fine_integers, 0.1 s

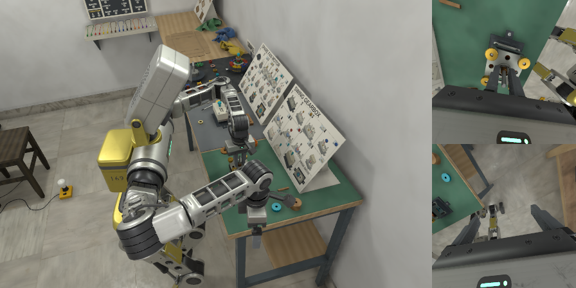R 380 -309 292, 0 0 -100, 0 -100 0, 110. L 364 101 128, 0 0 -100, -96 -28 0, 20. Base. Camera 309 -805 1055, -3 74 -67, 100 0 -5
37955,-30857,29227,31415,-15,8,11000,36423,10118,12790,-25147,18824,33,1994,0,0,0

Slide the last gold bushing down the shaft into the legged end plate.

37958,-30858,29228,31414,-15,8,11000,36372,10266,14290,-25149,18843,60,3794,0,-2,-5
